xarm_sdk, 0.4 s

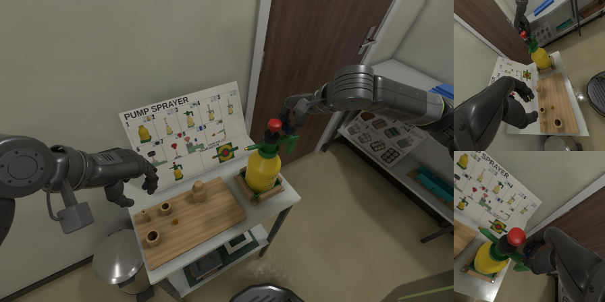R 473 -210 267, 0 0 -100, 100 -4 0, 5, tips 15 38 124, 24 58 125, 6 57 125, -10 43 56, -22 42 51. L 436 222 301, 1 0 -100, -36 93 0, 27, tips 15 -26 124, 23 -68 125, 6 -68 125, -10 -41 66, -21 -39 60. Base. Camera 165 182 703, 55 -33 -76, -48 -88 3
right.set_servo_cartesian([473.1, -210.3, 267.4, 179.9, 0.2, 87.6])
right.set_gripper_position(42)
right.move_thumb(15.2, 37.8, 123.9)
right.move_index(24.3, 58.2, 125.0)
right.move_middle(5.9, 57.0, 124.8)
right.move_ring(-10.1, 43.0, 55.8)
right.move_little(-21.8, 41.7, 50.9)
left.set_servo_cartesian([436.4, 222.3, 301.3, -180.0, 0.3, -159.2])
left.set_gripper_position(243)
left.move_thumb(14.9, -25.8, 124.2)
left.move_index(23.5, -68.4, 125.2)
left.move_middle(6.0, -68.1, 125.0)
left.move_ring(-10.2, -40.6, 66.3)
left.move_little(-21.1, -38.8, 59.8)
base.move(0.0, 0.0, 0.0)

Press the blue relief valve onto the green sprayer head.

right.set_servo_cartesian([470.5, -210.3, 260.8, 176.3, 0.2, 87.6])
right.set_gripper_position(0)
right.move_thumb(16.3, 50.8, 119.1)
right.move_index(22.4, 49.8, 122.1)
right.move_middle(5.5, 51.4, 121.7)
right.move_ring(-10.2, 43.3, 55.6)
right.move_little(-21.4, 41.7, 50.9)
left.set_servo_cartesian([436.6, 222.4, 301.2, -180.0, 0.3, -159.2])
left.set_gripper_position(246)
left.move_thumb(14.8, -25.5, 124.2)
left.move_index(23.7, -69.0, 125.5)
left.move_middle(6.0, -68.6, 124.6)
left.move_ring(-10.2, -40.6, 66.5)
left.move_little(-20.8, -38.8, 59.8)
base.move(-0.1, 0.0, 0.0)
